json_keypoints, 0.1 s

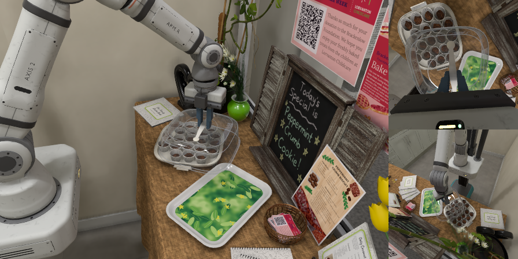R 560 115 172, 0 0 -100, 81 -59 0, 17. Camera 341 -633 702, 20 79 -58, 97 -24 0
{"arm": {"points": [559.8, 114.7, 292.2, 545.0, 125.5, 172.2, 574.7, 104.0, 172.2]}}

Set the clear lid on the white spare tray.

{"arm": {"points": [564.3, 57.2, 289.9, 552.8, 66.7, 169.9, 575.2, 45.8, 170.0]}}
